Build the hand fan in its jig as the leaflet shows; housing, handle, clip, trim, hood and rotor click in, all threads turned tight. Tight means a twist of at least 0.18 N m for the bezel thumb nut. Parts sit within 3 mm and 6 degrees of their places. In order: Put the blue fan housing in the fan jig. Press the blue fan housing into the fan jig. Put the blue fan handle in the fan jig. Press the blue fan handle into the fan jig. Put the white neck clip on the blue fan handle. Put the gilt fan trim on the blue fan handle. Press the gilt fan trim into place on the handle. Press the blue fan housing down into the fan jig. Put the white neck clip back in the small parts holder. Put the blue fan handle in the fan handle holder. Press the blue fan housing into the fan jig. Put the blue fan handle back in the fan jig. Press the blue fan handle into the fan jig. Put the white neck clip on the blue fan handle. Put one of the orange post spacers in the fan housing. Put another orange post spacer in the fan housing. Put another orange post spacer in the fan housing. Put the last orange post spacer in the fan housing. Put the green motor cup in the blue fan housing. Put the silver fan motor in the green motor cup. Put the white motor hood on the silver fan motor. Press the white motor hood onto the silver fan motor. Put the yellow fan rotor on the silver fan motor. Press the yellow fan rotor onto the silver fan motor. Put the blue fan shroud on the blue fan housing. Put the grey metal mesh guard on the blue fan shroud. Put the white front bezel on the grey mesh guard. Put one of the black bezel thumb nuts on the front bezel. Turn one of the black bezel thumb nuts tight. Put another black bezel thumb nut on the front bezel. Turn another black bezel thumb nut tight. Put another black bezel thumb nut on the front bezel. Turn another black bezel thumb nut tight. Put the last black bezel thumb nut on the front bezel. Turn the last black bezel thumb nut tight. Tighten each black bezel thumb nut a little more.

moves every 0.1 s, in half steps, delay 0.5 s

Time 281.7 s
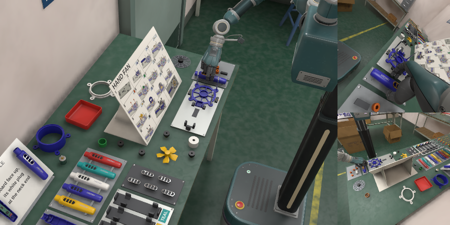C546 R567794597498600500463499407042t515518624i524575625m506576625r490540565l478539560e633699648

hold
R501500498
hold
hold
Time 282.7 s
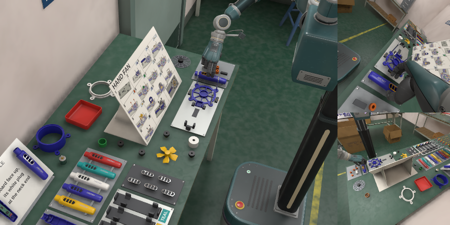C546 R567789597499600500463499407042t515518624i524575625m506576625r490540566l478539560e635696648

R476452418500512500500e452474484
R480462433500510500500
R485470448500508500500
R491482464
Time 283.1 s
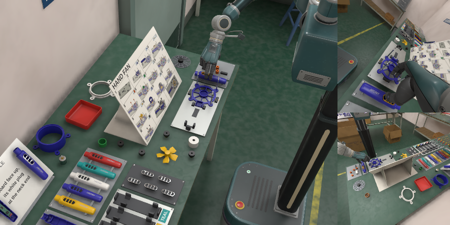C546 R563783587500600500459500409052t515514624i524581625m506580625r490540566l478539560e630693647

R496488479
R498494488500502500500
hold
hold
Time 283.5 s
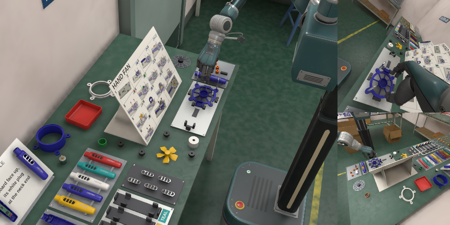C546 R558774572500600500452500412052t515513624i524581625m506580625r490540566l478539560e619686644

hold
hold
R502530496
R502560496
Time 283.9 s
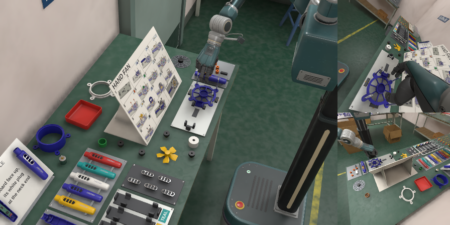C546 R557772568500600500451500413052t515513624i524581625m506580625r490540566l479539560e615684642

R502582496e491560496
R501586498e495570496
R503576497
R502554496
R502538496
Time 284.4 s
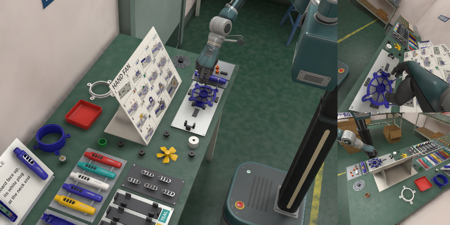C546 R557776568500600500451500413052t515513624i524581625m506580625r490540566l479539560e615685642

R501524498
hold
R501502498
hold
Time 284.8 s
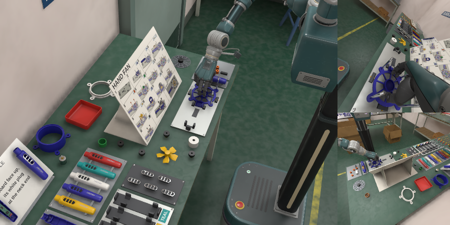C546 R557792568500600500451500413052t515513624i524581625m506580625r490540566l479539560e612697640

hold
hold
Rt500505500i500495500m500495500
hold
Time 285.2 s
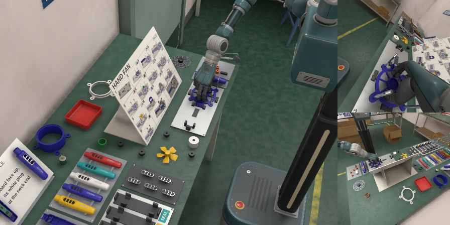C546 R557797568500600500451500413052t515513624i524581625m506580625r490540566l479539560e611701639

Rt500505500m500495500
Rt500504500i500496500m500495500
Ri500496500m500496500
Rt500503500i500496500m500495500
Rt500503500i500496500m501500500
Rt500498500i500496500
Ri500496500m500501500
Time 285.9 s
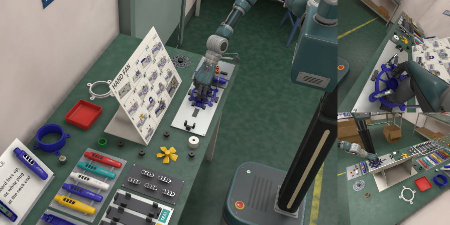C546 R557796568500600500451500413043t515518624i524576625m506576625r490540566l479539560e611701639

Ri500496500
Ri500496500
Ri500496500
Rt500504500i499500500m500498500
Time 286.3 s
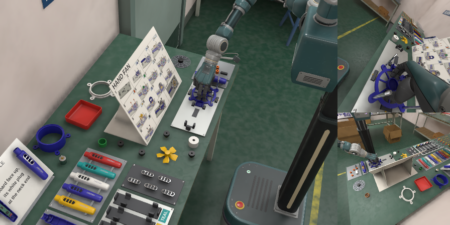C546 R557796568500600500451500413037t516520624i524571625m506572625r490540566l479539560e611701639

Rt500509499i499499499m500496499r500501498l500500498
R502494496497500501500t500508499m500497499r500500497l501500497
R500484494494502504500i500496499m500497499r500500497
R500478494492502503500t500507499i500495499m500496499r500500497l501501497
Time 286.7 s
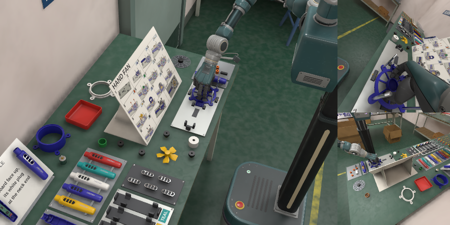C546 R557796568500600500451500413038t515517624i524567625m506573625r490540566l479539560e611701639

R500480496493502501500t501508499i500494499m500495499r500500497
R500488496t501510499m500495499r500500497l500500498
R502494494497500501500t501512498i499494499m500494498r500500497l500500498
Rt501513498l500500498
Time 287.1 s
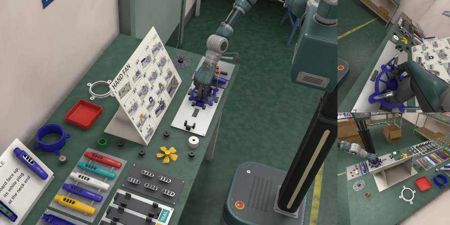C546 R557796568500600499451499413035t515520624i523568625m506572625r490540564l479539557e612701640

Ri499494499m500493498r500501497l500501498
Rt501515497i499493498m500492498l500501498
R501500498i499492498
Rr499501499l500501499
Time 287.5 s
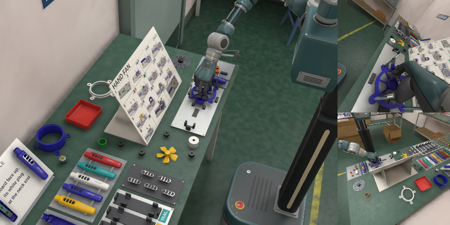C546 R556793568498600495450494414033t515520624i524566625m506571625r490540560l479540555e614701641

hold
R502498496
Rr500502499
hold
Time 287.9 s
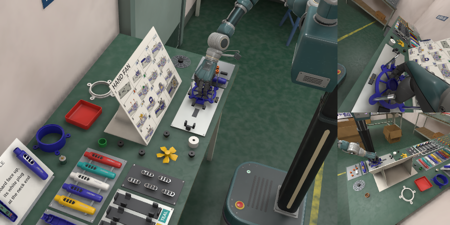C546 R557793567498600494450494414032t515521624i524565625m506571625r491541557l478541552e615701641

R502498494
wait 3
R503502497503502503500
R502504494505504504500e500502500
R503506493506504507500
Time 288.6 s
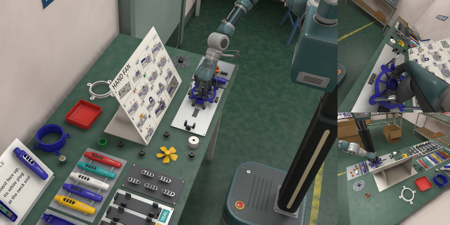C546 R556793567498600494450494414032t515521624i524565625m506571625r490543556l478542551e614701641

R503506493504504506500
R503508493504504506500
R502510494
R502512494
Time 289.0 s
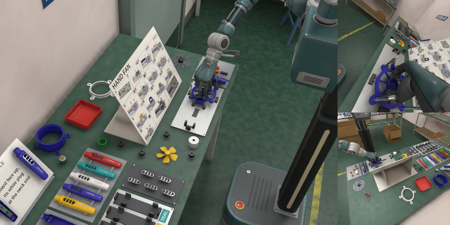C546 R557793567497600495449494414032t515521624i524565625m506571625r490543556l478542551e614701641

R502512496501500503500
R502510496
hold
hold
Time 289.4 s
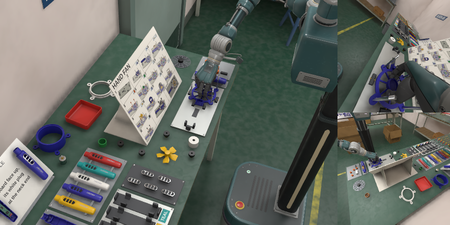C546 R557794566493600498447495415032t515521624i524565625m506571625r490543556l478542551e615703641

hold
hold
Rt501508499i499497499m500496499
Rt501500500i500500501m500499500
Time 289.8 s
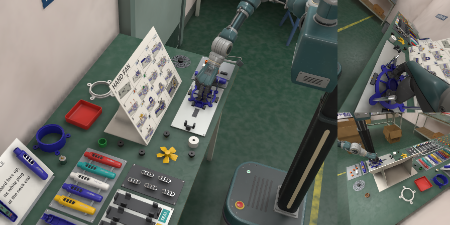C546 R557797566492600499447495415032t515521624i524565625m506571625r490543556l478542551e616706641

Rt500499500i500501500m500501500
Rt500499500i500501500m500502500
Rt500499500i500502500m500503500
Rt500498500i500503500m500503500
Rt500496500i500509500m500504500r500498504l501498502
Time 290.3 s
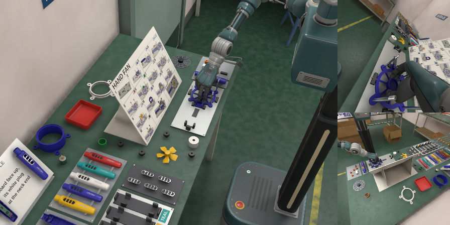C546 R557797566492600499447495415033t515520624i524565625m506571625r490543556l478542551e616706641

Rt500498500l500499503
Rt500501500r500498507l501498506
hold
R501494498t500501500l500500503
R501482498r500500502l500500502
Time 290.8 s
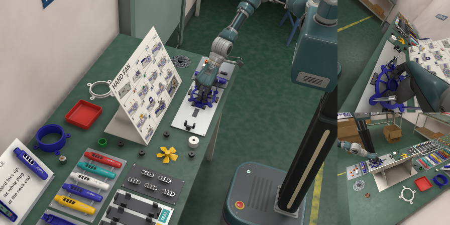C546 R557797566492600499447495415038t515518624i524568626m506574626r490543556l478542551e616706641

R502478496r500500502
R502480496r500500502
R502488496l500500501
hold
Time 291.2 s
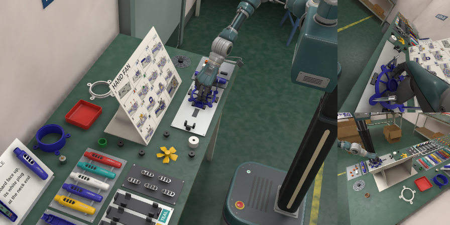C546 R557797566492600499447495415044t515517624i524576626m506577626r490541563l479539557e616706641

hold
hold
Rt500506500i500494500m500494500
Rt500512500i500488500m500488500
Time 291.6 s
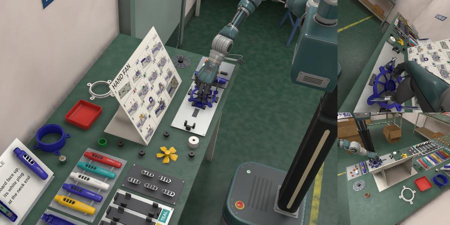C546 R557794566492600499447495415044t515517624i524576626m506577626r490541565l479539559e616704641

Rt500512500i500488500m500487500
Rt500503499i500498499m500498499
Rt500507498i499496499m500496498r500500499l501500499
Rt500503500i500498500m500498500r500500501l501500500
Rt500503500i500497500m500496500r500499500
Rt501506499i500496499m500495499r500500498l500500498
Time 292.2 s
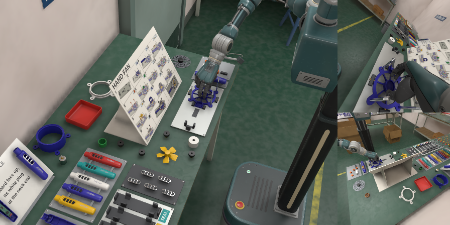C546 R557793566492600499447495415033t515522625i524570626m506571626r490541566l478539559e616704642

Rt500500501i500500501m500499500r500500501l500500501
Rt500502500i500499500m500499500r500500501l500500501
R501498498502500496500t499497501i500502501m500502501
R498500499502500494500i500501500
